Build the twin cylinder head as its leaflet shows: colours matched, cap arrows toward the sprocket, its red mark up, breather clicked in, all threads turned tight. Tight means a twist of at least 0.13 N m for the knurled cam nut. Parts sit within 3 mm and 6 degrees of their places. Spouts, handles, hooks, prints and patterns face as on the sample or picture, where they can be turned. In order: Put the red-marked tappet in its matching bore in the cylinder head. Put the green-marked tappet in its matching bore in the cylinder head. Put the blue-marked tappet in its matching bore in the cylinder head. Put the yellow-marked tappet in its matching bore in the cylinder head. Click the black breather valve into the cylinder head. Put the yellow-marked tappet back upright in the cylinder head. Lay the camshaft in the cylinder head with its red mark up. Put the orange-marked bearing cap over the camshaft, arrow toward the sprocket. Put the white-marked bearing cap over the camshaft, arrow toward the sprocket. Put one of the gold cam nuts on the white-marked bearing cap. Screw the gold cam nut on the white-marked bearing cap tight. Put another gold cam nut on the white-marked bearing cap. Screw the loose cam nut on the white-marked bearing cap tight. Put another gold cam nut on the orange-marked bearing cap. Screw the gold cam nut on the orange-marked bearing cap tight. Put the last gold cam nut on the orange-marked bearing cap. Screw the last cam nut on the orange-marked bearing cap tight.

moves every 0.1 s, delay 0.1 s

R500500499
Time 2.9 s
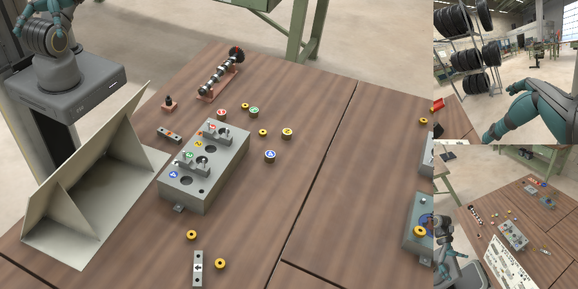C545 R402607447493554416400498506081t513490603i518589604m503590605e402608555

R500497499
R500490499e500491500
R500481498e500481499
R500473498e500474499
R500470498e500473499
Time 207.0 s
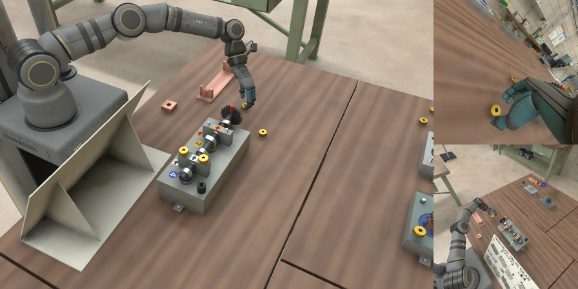C545 R527691490500600500537500407036t513515604i517564605m503564605e443622488

R500514499t500502500
R500507499
hold
hold
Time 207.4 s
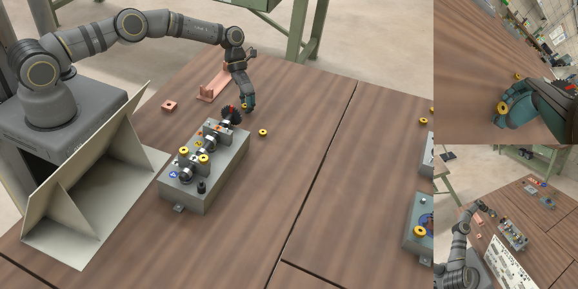C545 R527693490500600500537500407034t513517604i517563605m503563605e444625487

Rt500502500i500498500m500497500
Rt500505500i500496500m500495500
Ri500496500m500495500
Rt500504500i500496500m500495500
Rt500504500i500496500m500495500
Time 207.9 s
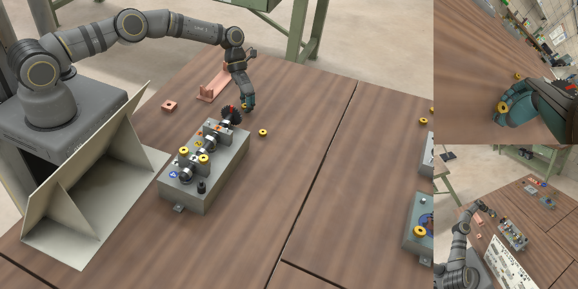C545 R527693490500600500537500407024t513521605i517558605m503557605e444625487

Rt500504500i500496500m500495500
Rt500504500i500496500m500495500
Rt500499500i500496500m500500499
Rt500503499i500499500m500499499
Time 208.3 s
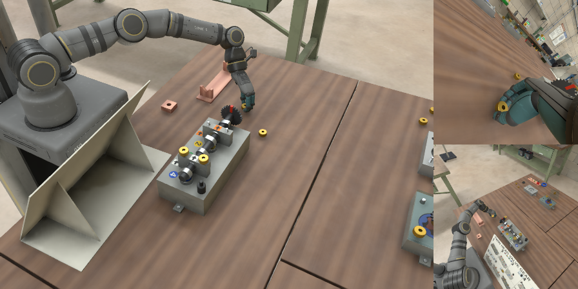C545 R527693490500600500537500407020t513522605i517554605m503554606e444625487

Rt500508498i500498499m500498499
Rt501513497i500496498m500496499
Rt500510497
Ri500495499
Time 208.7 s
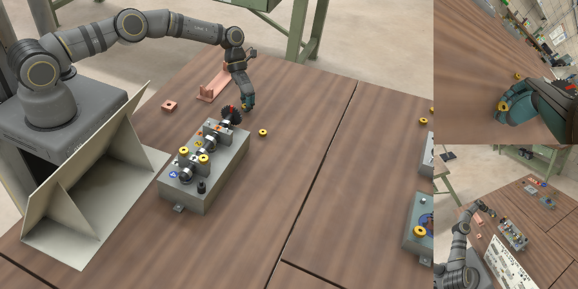C545 R527693490500600500537500407018t513524604i518555605m503555605e444625487

Rm501495499
hold
hold
R499489498
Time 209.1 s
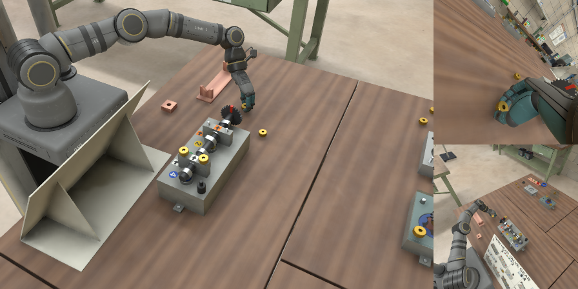C545 R527693490500600500537500407018t513524604i518554605m504554606e444625487

R498477496
R495458491
R492446485500499500500
R487440477
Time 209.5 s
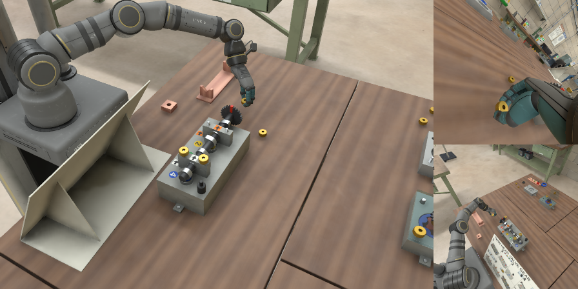C545 R526682487500600500537500407018t513524604i518554605m504555606e441615488

R483441471t501510498i500494498m500495498
R479447463e473449495
R476453457
R472462451m500495498
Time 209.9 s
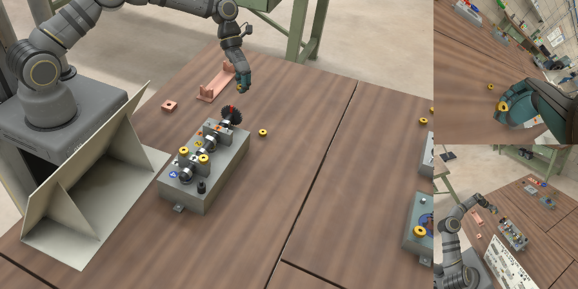C545 R520664476500600500538500407018t513523604i518554605m504554606e432596487

R470469446
R468479443
R467488441
R467499441500499501500
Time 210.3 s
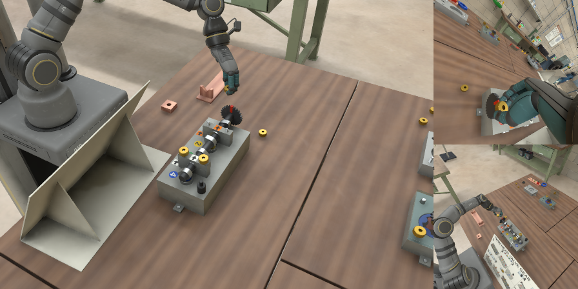C545 R510655458500600501538500407018t513523604i518554605m504554605e423582480

R468508443
R473516453
R480520465
R489516480499500500500
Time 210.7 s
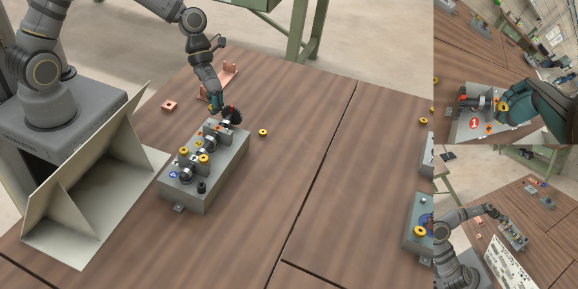C545 R499660440500600501539501408018t513523604i518554605m504554605e418577475

hold
R499502497
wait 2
R500501500
R500502501500500501500
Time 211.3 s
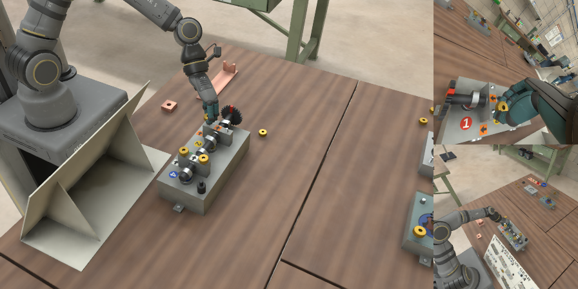C545 R499661439500600500539500408018t513523604i518554605m504554605e419577475

R500504501
R500505500
R500505499
R500505499
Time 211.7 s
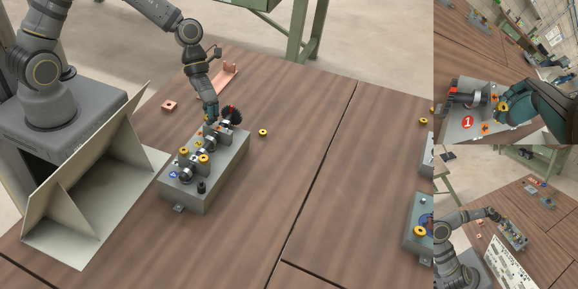C545 R499663439499600500539500408018t513523604i518554605m504554605e419578475

R499504499
hold
hold
hold
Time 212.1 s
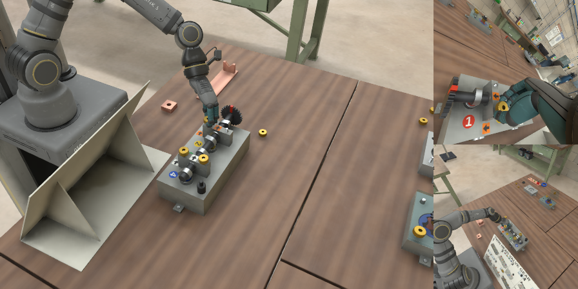C545 R499664439499600500538500408018t514524604i518554605m503554606e420578476

hold
Rt501505499i499497499m500497499
Rt500499500i500499500m500499500
Ri500501500m500501500
Rt500498500i500501500m500502500
Rt500498500i500502500m500502500
Rt500497500i500503500m500503500
Rt500493500i500508500m500507500
Rt499494500i500507500
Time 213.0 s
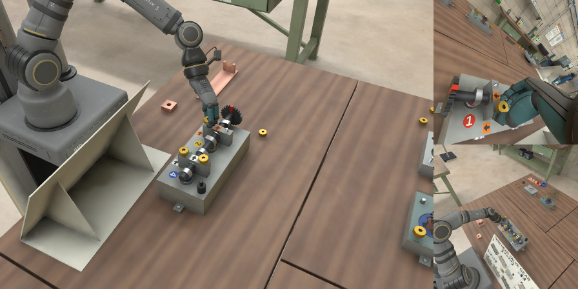C545 R499664439499600500539500408028t514519605i518559605m503560606e420578476

Ri500504500m500504499
hold
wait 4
R501500493500500499500
R503500489
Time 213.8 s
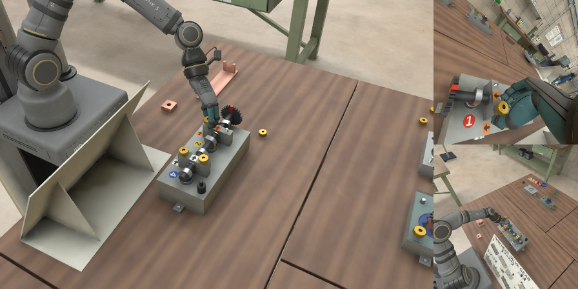C545 R499664439499600500539500408036t513515605i518563605m503564605e420578476

R511500487
R519500488
R518500482
R510500476
